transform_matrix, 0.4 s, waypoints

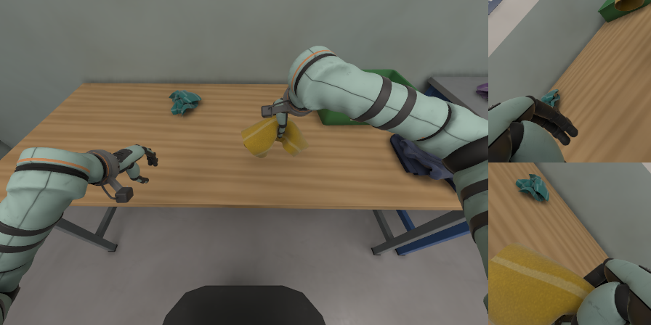R 515 -89 216, -6 0 -100, 99 13 -6, 1, tips 12 28 105, 18 42 105, 4 43 106. L 423 240 164, 17 -3 -99, -97 17 -17, 34, tips 13 -16 104, 17 -62 105, 3 -63 105. Base. Head 0 43. Camera 151 1 542, 62 0 -78, 0 -100 0
right matrix: -0.126 0.990 -0.059 0.515 0.992 0.126 -0.002 -0.089 0.006 -0.059 -0.998 0.216; gripper: 0.001; thumb: 0.012 0.028 0.105; index: 0.018 0.042 0.105; middle: 0.004 0.043 0.106
left matrix: -0.171 -0.971 0.167 0.423 -0.985 0.169 -0.028 0.240 -0.001 -0.169 -0.986 0.164; gripper: 0.034; thumb: 0.013 -0.016 0.104; index: 0.017 -0.062 0.105; middle: 0.003 -0.063 0.105
base: 0.000 0.000 0.000
head: -0.001 0.752

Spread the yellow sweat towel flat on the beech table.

right matrix: -0.110 0.984 -0.140 0.493 0.994 0.109 -0.008 -0.063 0.008 -0.140 -0.990 0.189; gripper: 0.000; thumb: 0.014 0.044 0.100; index: 0.017 0.033 0.102; middle: 0.004 0.037 0.103
left thumb: 0.013 -0.017 0.104
